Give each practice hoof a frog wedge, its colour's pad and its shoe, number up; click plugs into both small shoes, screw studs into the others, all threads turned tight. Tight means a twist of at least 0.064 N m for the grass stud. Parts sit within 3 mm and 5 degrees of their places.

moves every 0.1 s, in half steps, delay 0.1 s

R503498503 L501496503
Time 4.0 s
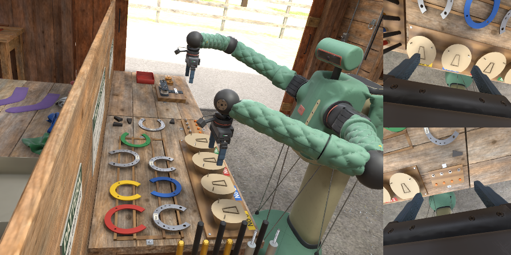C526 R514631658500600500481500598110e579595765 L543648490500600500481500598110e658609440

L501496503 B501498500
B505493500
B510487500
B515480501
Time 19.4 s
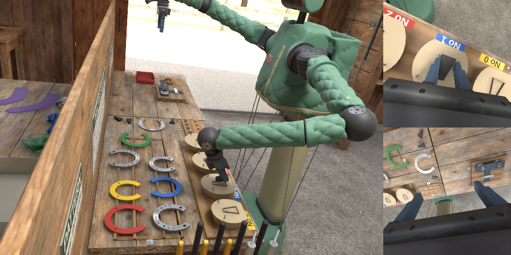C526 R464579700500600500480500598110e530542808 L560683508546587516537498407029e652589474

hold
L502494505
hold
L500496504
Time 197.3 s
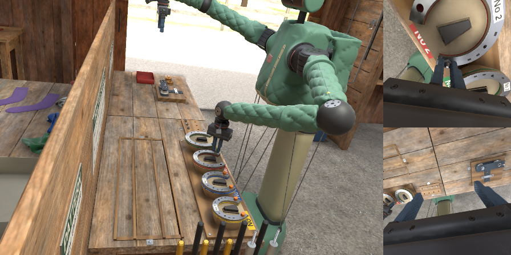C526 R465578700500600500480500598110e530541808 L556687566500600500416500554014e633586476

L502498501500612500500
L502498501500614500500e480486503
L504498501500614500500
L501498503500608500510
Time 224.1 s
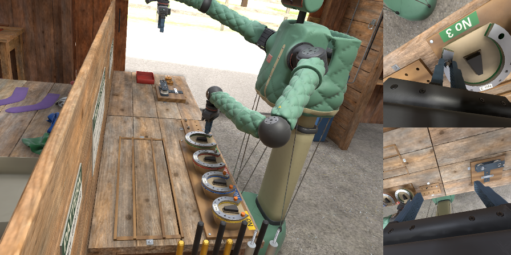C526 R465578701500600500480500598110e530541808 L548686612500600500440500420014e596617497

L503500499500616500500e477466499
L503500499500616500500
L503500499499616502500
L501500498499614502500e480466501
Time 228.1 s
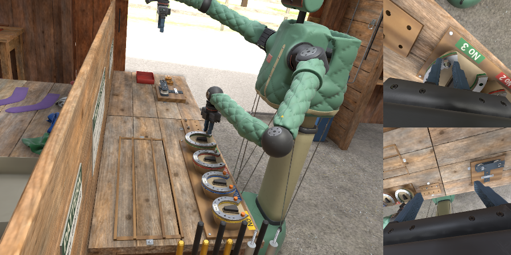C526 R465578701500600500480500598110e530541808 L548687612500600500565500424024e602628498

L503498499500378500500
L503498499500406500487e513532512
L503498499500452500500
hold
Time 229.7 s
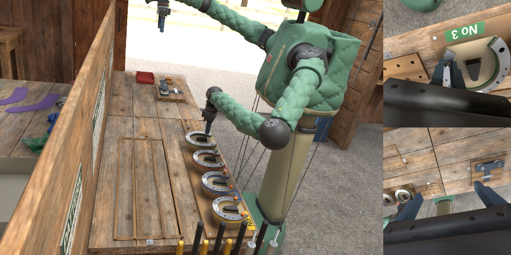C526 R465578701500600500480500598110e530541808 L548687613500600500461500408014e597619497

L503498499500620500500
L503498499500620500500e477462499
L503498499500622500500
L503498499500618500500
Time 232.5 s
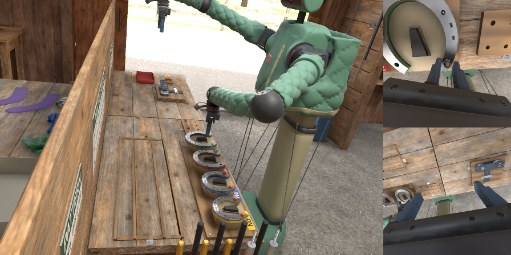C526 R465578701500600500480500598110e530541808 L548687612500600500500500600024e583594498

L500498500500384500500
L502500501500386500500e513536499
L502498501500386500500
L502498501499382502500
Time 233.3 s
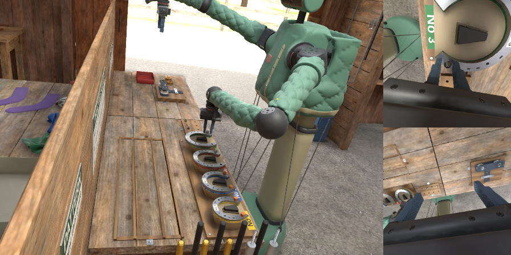C526 R465578701500600500480500598110e530541808 L548687613500600500401500488024e591609497

L501498498500378500500
L501498498500380500500
L503498499500378500500e515536506
L502498501499380502500
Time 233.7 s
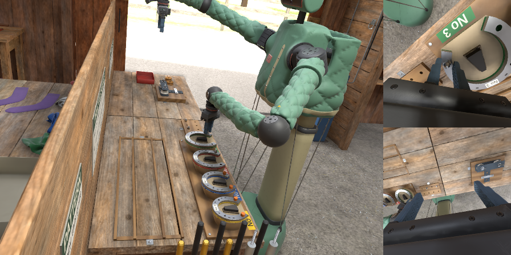C526 R465578701500600500480500598110e530541808 L548687612500600500445500416024e595616497

L503498499499380502500
L503498499500380500500e517538507
L503498499500378500500
L503498499500380500500
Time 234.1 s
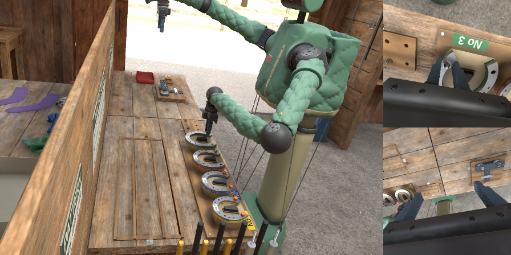C526 R465578701500600500480500598110e530541808 L548687612500600500529500404024e599624498

L503500499500378500500e518538509
L503498499500380500500
L503498499499378502487
L504498500499412502500e511528511
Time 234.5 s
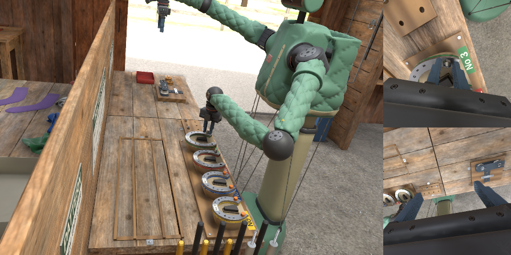C526 R465578701500600500480500598110e530541808 L548687612500600500592500461024e604632499

L502498501500456500500
L502498501
hold
L502498501500532500496
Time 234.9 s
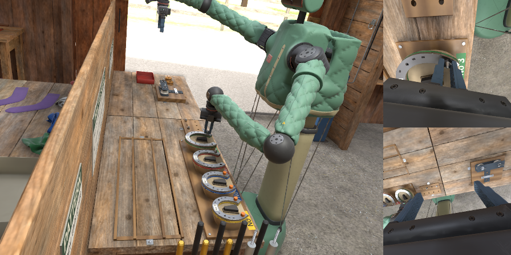C526 R465578701500600500480500598110e530541808 L548687612500600500600500490015e606635500

L502498501500578500505
L502498501500610500500
L502498501500618500500e473458491
L502498501500618500500
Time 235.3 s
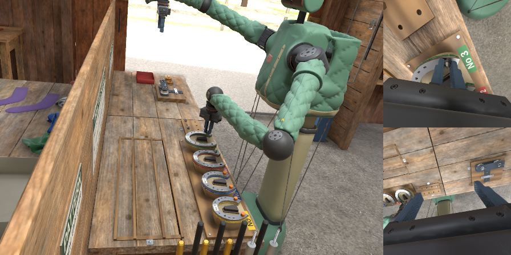C526 R465578700500600500480500598110e530541808 L548687612500600500578500437014e603632499

L503498499500620500500
L503498499500620500500e476464495
L502498501500620500500
L502498501500620500500
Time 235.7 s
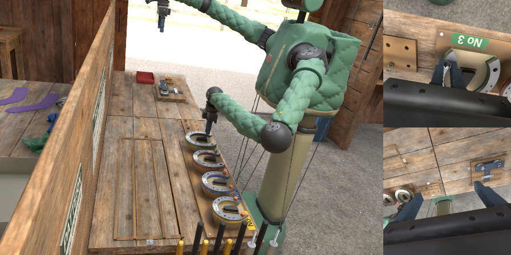C526 R465579701500600500480500598110e530541808 L548687612500600500501500400014e599623498

L502498501500618500500e475464498
L503498499500620500500
L503498499500620500500
L503498499500622500500e477462499
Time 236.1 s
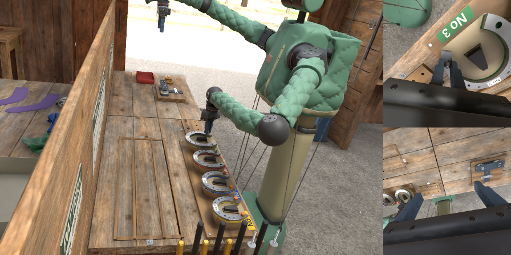C526 R465578701500600500480500598110e530541808 L548687613500600500425500434014e594616497

L503498499500622500500
L503498499500622500500
L503498499500618500500e478464502
L503498499500620500500
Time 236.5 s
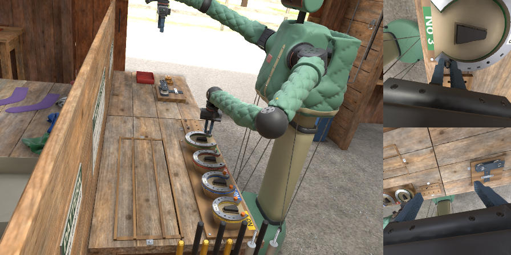C526 R465578701500600500480500598110e530541808 L548687613500600500400500504014e590608497

L503498499500618500500
L503498499500616500500e479466504
L503498499500614500500
L503498499500614500500e475462509
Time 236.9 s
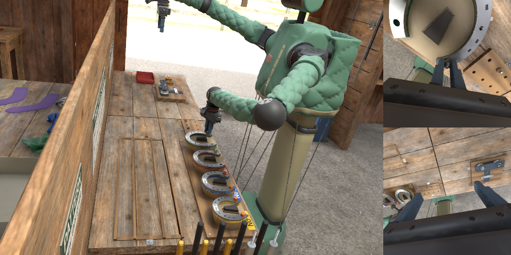C526 R465578701500600500480500598110e530541808 L548687612500600500446500584014e587601497

L503498499500614500500
L503498499500616500500
L503498499500616500500e477462510
L503498499500598500500
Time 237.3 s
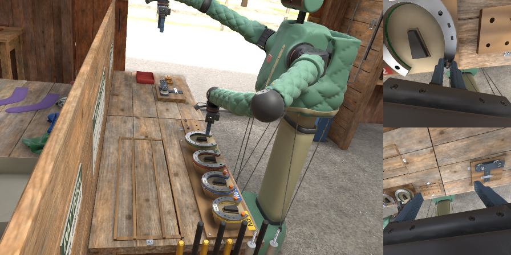C526 R465578700500600500480500598110e530541808 L548687612500600500525500597014e583593498

L503498499500560500500
hold
hold
L503498499500500500510
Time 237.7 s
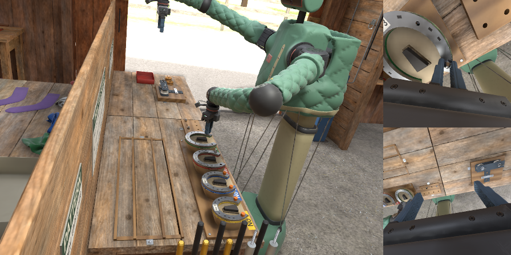C526 R464579701500600500480500598110e530541808 L548687612500600500558500581014e581588499

hold
hold
hold
L502498501500498500500
L502498501500466500500
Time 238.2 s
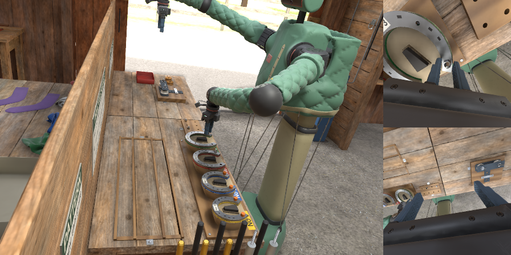C526 R465578701500600500480500598110e530541808 L548687612500600500559500581024e581588499

L502498501500422500500
L503498499500392500500e515536495
L503498499499386502500
L502498501499384502500
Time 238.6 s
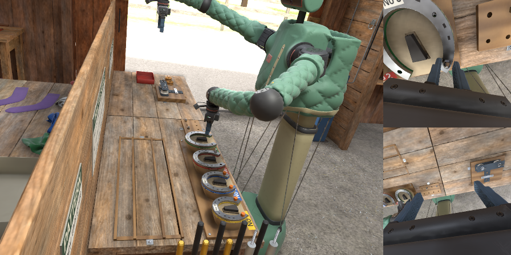C526 R464579701500600500480500598110e530541808 L548687612500600500526500596024e583593498

L502498501500384500500e513536499
L502498501500384500500
L502498501500386500500
L502500501502384501500e518538499
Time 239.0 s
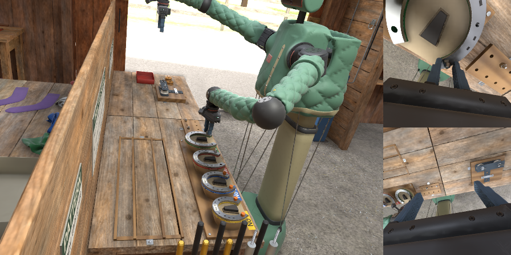C526 R465578701500600500480500598110e530541808 L548687612500600500438500578024e586600497

L502498501499386502500
L503498499499384502500
L502498501500386500500e514534502
L501498498500382500500
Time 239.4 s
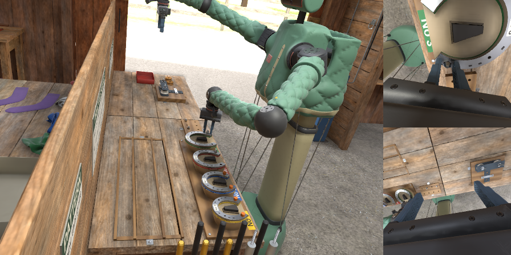C526 R465578701500600500480500598110e530541808 L548687613500600500400500506024e590608497

L500498500499386502500
L501500498499384502500e516538504
L503498499500384500500
L503498499500384500500e514532503
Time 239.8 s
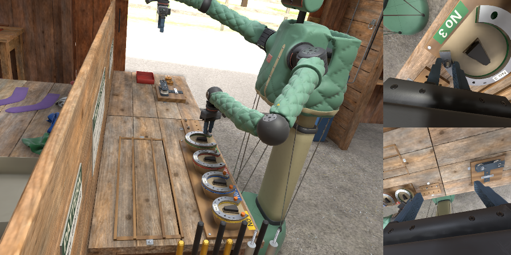C526 R465579701500600500480500598110e530541808 L548687613500600500429500430024e594616497

L503498499500384500500
L503498499499384502500
L503498499499386502487e514534508
L503498499500418500500
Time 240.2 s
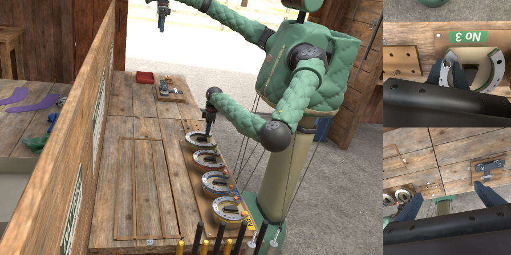C526 R465578701500600500480500598110e530541808 L548687612500600500505500400024e599623498

L501498498500462500500
hold
hold
L502500501500534500496
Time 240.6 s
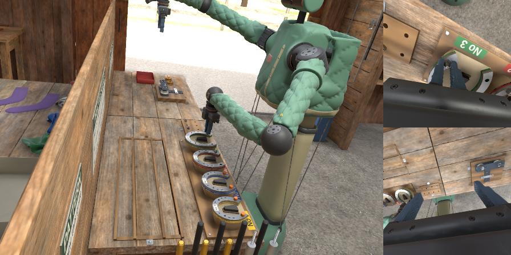C526 R465578701500600500480500598110e530541808 L548687612500600500541500409015e600626498

L502500501500580500505
L502500501500610500500e478468496
L502500501500618500500
L502500501500616500500e475462498
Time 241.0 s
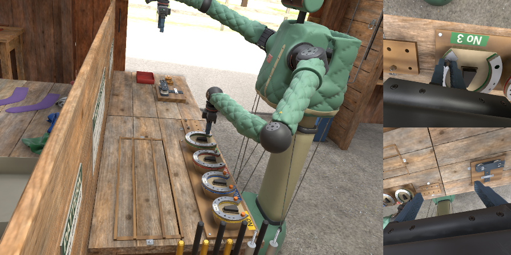C526 R465578700500600500480500598110e530541808 L548687612500600500505500400014e598622497

L502500501500618500500
L502500501500620500500
L502500501500618500500e477466499
L504500501500618500500
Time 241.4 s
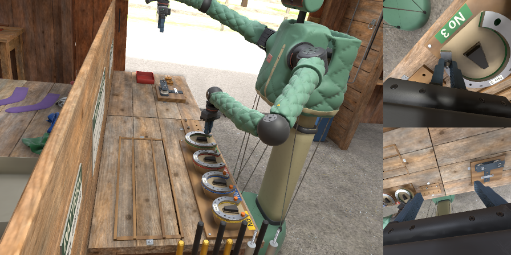C526 R465578701500600500480500598110e530541808 L548687613500600500422500438014e594614497

L504500500500616500500
L504500500500616500500e478464502
L504500500500618500500
L503500499500620500500
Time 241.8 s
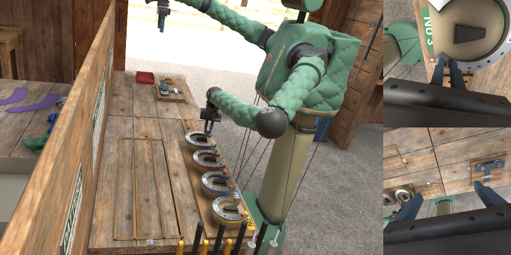C526 R464579701500600500480500598110e530541808 L548687613500600500402500517014e590607497

L503500499500618500500e476462506
L503500499500618500500
L503498499500618500500
L503498499500610500500
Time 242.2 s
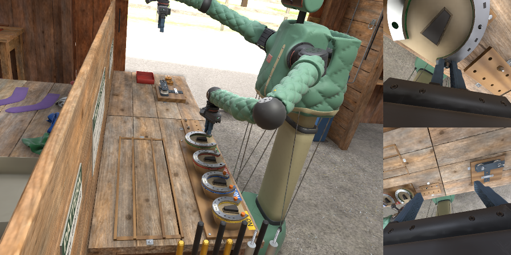C526 R465578701500600500480500598110e530541808 L548687612500600500449500586014e586599497

L503498499500574500500
hold
hold
hold
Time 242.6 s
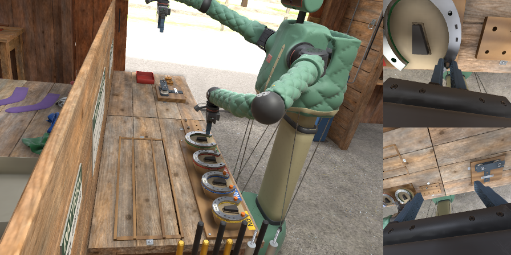C526 R464579701500600500480500598110e530541808 L548687612500600500500500600015e584595497

L502498501500502500513
hold
hold
hold
L502488501499498502500
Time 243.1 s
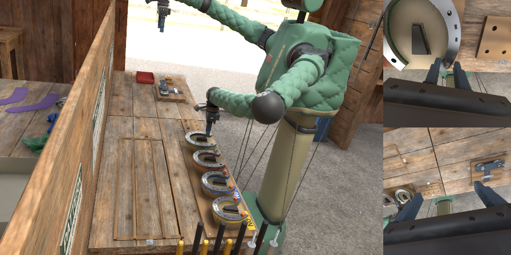C526 R465578700500600500480500598110e530541808 L548687612500600500501500600028e584595498

L500464506499492502500e490484504
L492452525500472500504e472482515
L478462556500440500500
L463482582500416500500
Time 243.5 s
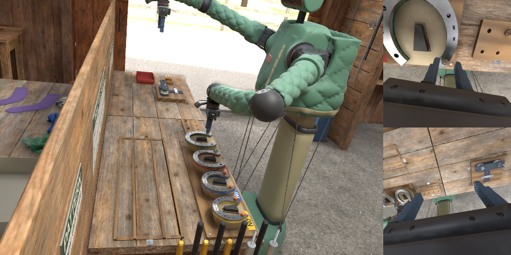C526 R465578700500600500480500598110e530541808 L547682614500600500492500600032e582592499

L458502593500404500500
L458514593500402500500
L460522594502400501500e435562582
L462526590502400501500
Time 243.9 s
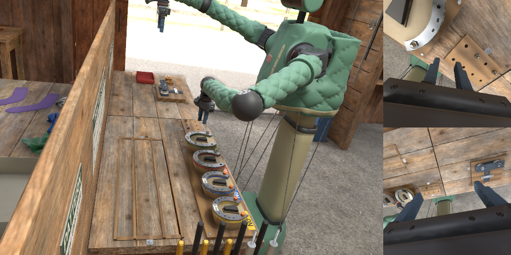C526 R464579701500600500480500598110e530541808 L539681633500600500433501574032e567602513

L461526592501398503500
L462526588499402502500
L459528591500400500500
L460528589502402501500
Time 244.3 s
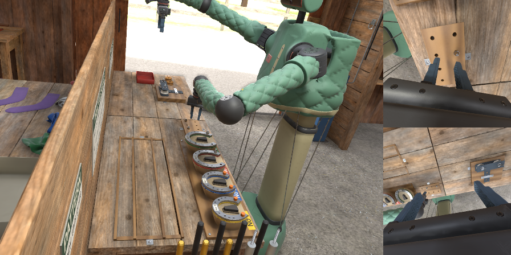C526 R465578701500600500480500598110e530541808 L531686650500600500402500520032e556616531

L461526588501404503500
L468524575499418502500
L477526553499440502500
L489520528501466503500
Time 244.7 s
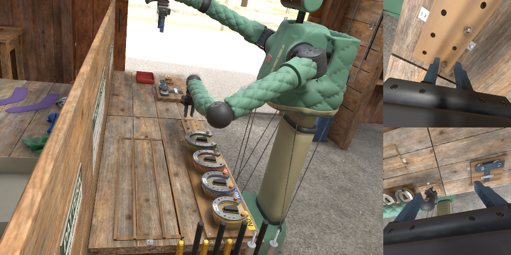C526 R464579701500600500480500598110e530541808 L521693671501600500415500447032e551630549

L496510509501484503500
hold
hold
hold
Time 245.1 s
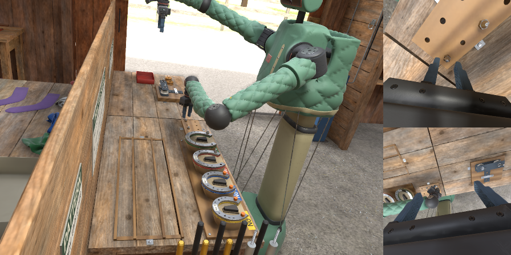C526 R465578701500600500480500598110e530541808 L519696674500600500425500434032e551634552

L503510499500488500500
L503522499500478500500
L503530499500482500500
L503530499
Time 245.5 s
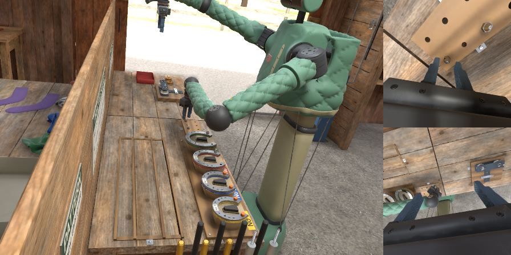C526 R464579701500600500480500598110e530541808 L520699674500600500431500428032e552636553

L503520499
hold
L503498499
L503498499500500500479
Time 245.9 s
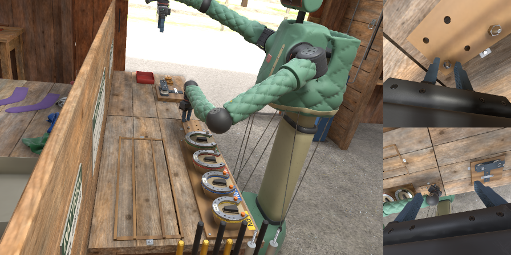C526 R465578701500600500480500598110e530541808 L519703674500600500433500426032e553639553

hold
hold
hold
hold
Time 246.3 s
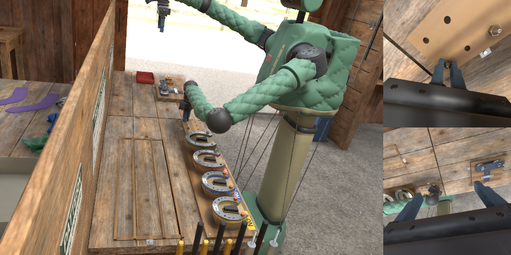C526 R464578701500600500480500598110e530541808 L519703674500600500433500426014e553639553

L503496499500500500496
L503496499500500500505
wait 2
L503474499
L506450491502494501500
L518440455502472501500
L532444414500448500500
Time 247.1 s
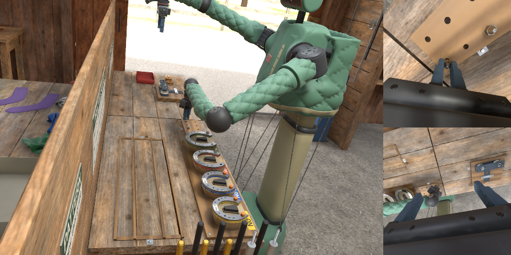C526 R464579701500600500480500598110e530541808 L520699674500600500434500425014e553637552

L544452386500432500500e561496402
L549454379500426500500
L549456378498424499500
L548456379499424497500
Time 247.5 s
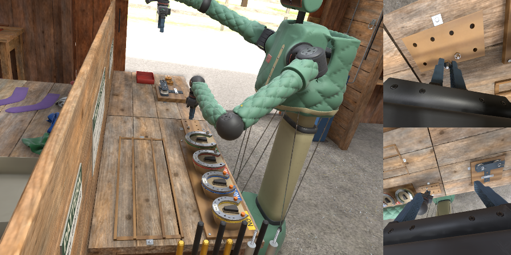C526 R465578700500600500480500598110e530541808 L527688653499600501473501404014e565636533

L545458382499424497500
L547462379498424499500
L547468377500422500500e606476409
L551476374500422500500e614470410
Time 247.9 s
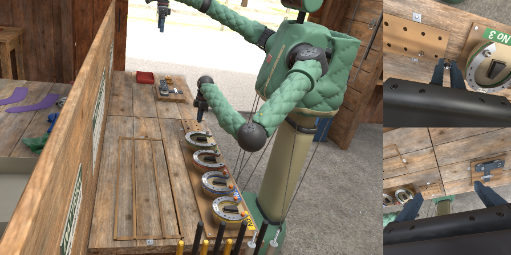C526 R465578701500600500480500598110e530541808 L537680628500600500527500404014e585634512

L551486372500420500500e622466415
L550496376500422500500e623464424
L547504377500424500500e624458431
L542510390501430498500e613458444
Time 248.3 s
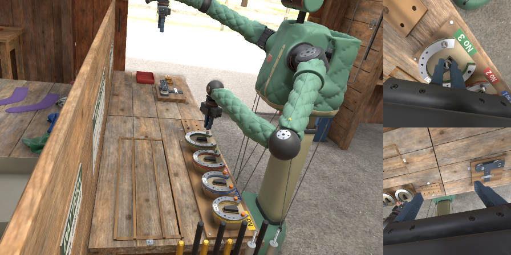C526 R465578700500600500480500598110e530541808 L547677602499600500576501435014e611627493

L529526421498450499500e578474467
L515538463498476499500
L506528491
L501510498500498500500
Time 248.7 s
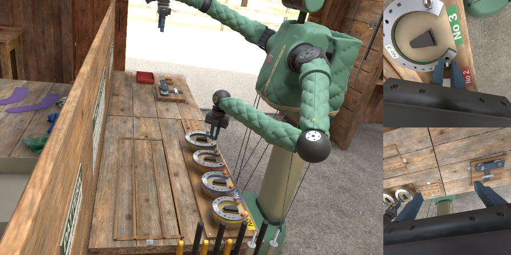C526 R465578700500600500480500598110e530541808 L553682585500600500594500466014e629621485

L501500503
hold
hold
hold
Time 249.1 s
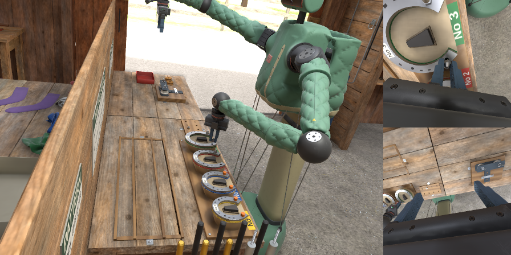C526 R464579700500600500480500598110e530541808 L553684585500600500594500467014e630621485

L501496503
hold
hold
L501496503
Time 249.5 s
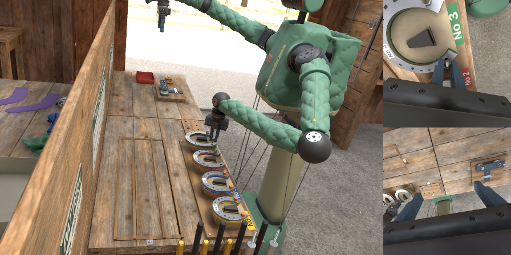C526 R465578700500600500480500598110e530541808 L553684585500600500594500467014e630621485

hold
hold
L500504500
L501510498
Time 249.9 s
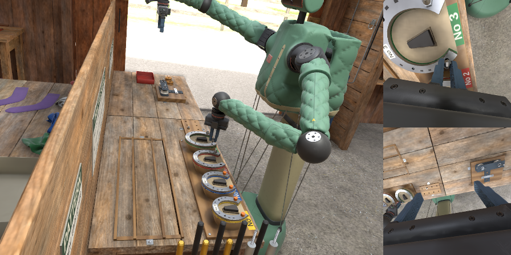C526 R465578700500600500480500598110e530541808 L553683585500600500594500467014e630621485

L501512498
L502512501
hold
hold
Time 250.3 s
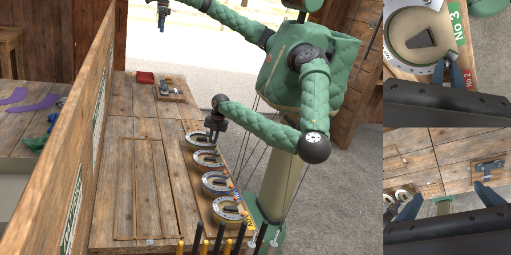C526 R465578700500600500480500598110e530541808 L553686585500600500594500467014e630622485

L502498501
hold
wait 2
L502498501500546500500
L502498501500592500500
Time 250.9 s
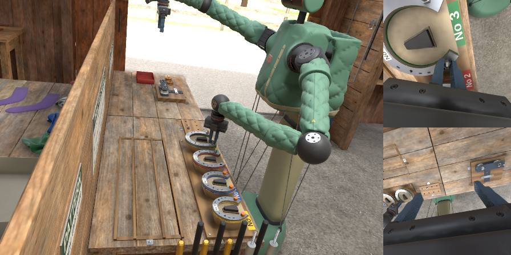C526 R465578700500600500480500598110e530541808 L553687585500600500593500464014e630622485

L502498501500614500500e479480498
L502498501500614500500
L502498501500614500500
L502498501499614502500
